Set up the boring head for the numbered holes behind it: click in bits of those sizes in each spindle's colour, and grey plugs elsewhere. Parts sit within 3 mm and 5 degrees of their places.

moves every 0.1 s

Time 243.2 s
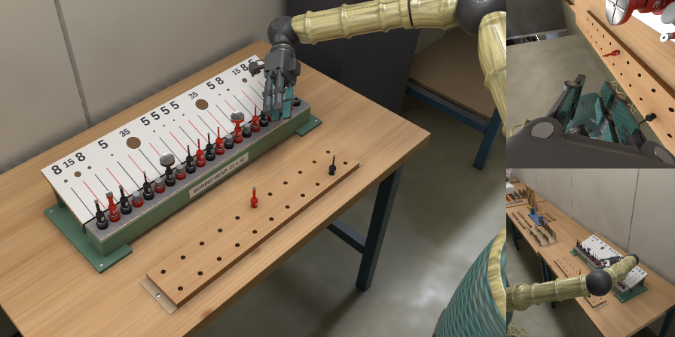C545 R514711510493537408550582529030e626651525

R494507482512487508500e486492496
R494508482512487508500e487491495
R495509482512487508500e487490494
R494508481512487508500e488489494
R494508481512487508500e488489494
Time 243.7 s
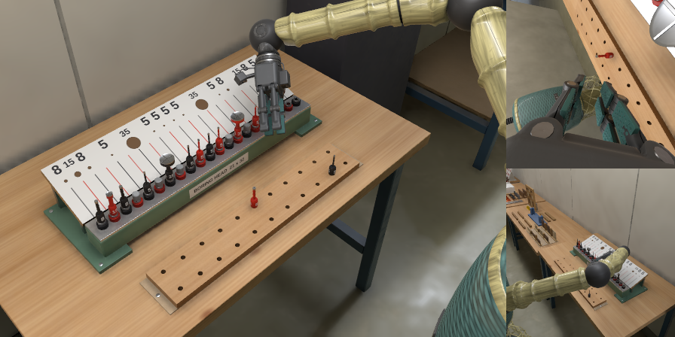C545 R511715501507557418527578557030e619646522

R494509482512487507500e489488493
R494509483512487507500e489489493
R494508483512487508500
R494509482513487509500
R494509482512487508500
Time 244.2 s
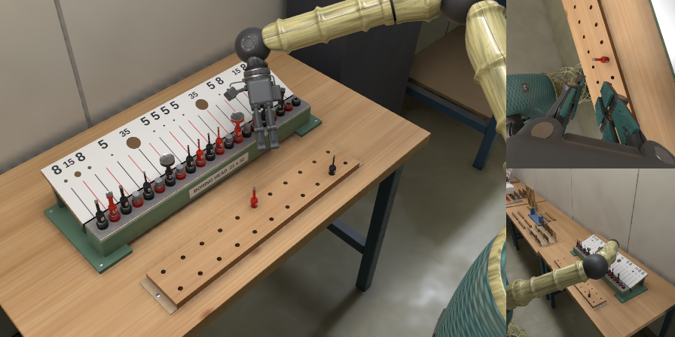C545 R508721491516575436499565576030e613639519

R494510483512487508500
R494510484512488508500
R494509484512488508500
R494510484512487508500
R494510485512487508500
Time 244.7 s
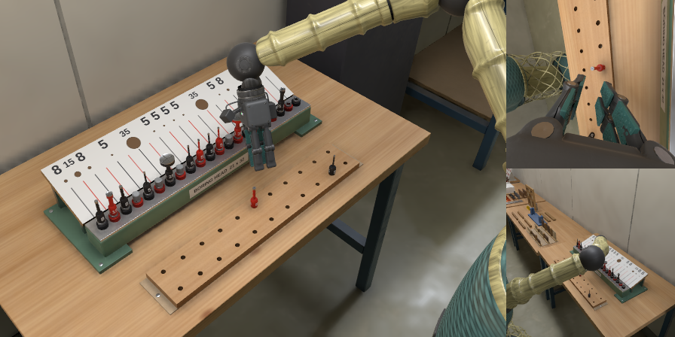C545 R505727483517589459471545585030e608632514

R495510486512487508500e493489492
R495511486512487508500e494490492
R495511487511488508500
R496506492507492505500
R499501497
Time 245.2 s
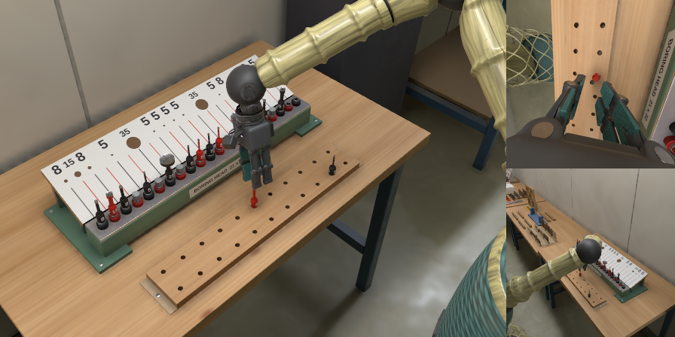C545 R502732476511597480448523583030e604627509

hold
hold
R498505495505495504500
R496511491510489507500
R496513490512487508500
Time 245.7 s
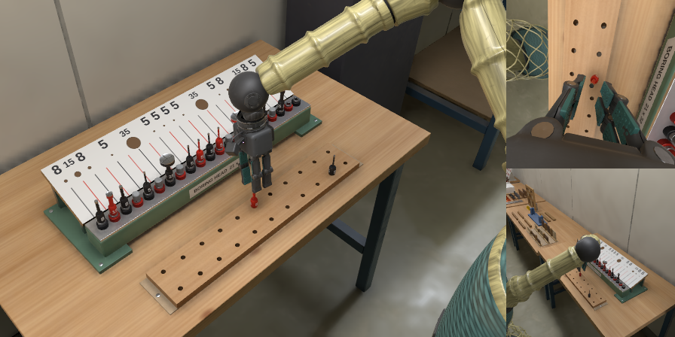C545 R502735475507599488441514579030e603624508

R497514493511488507500
R499519497508492505500e492497495
R499523499504496503500e490505500
R499522500e491507502
R500516500e493505501
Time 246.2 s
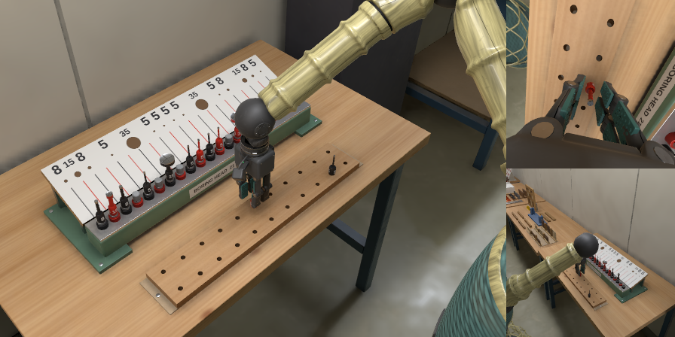C545 R501745473500600500430500572030e598623505

R501509499e497503501
Re499501500
hold
hold
hold
R499503500
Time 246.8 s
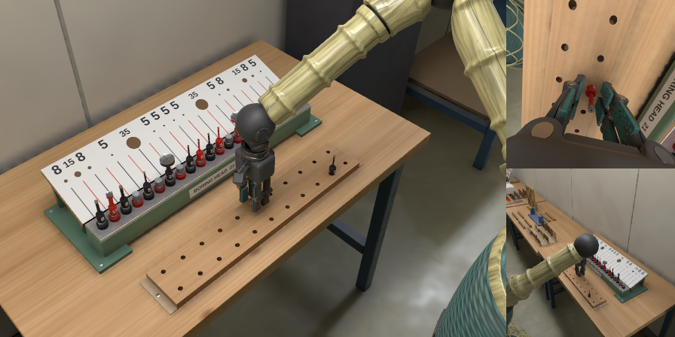C545 R501747473500600500431500572030e597624506

R499507500
R500507500
R500504500
hold
hold
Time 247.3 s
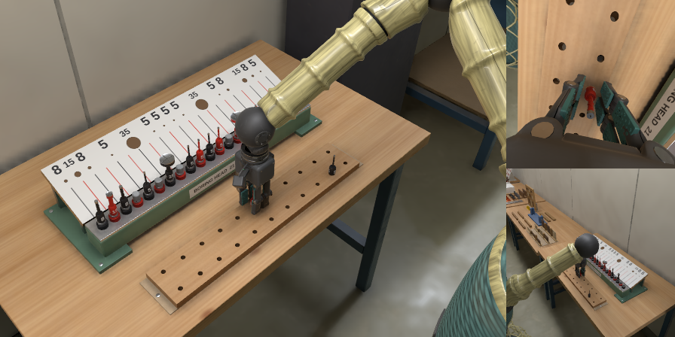C545 R501750473500600500431500572030e596625506

R500500499500500500470
hold
hold
hold
R500499500
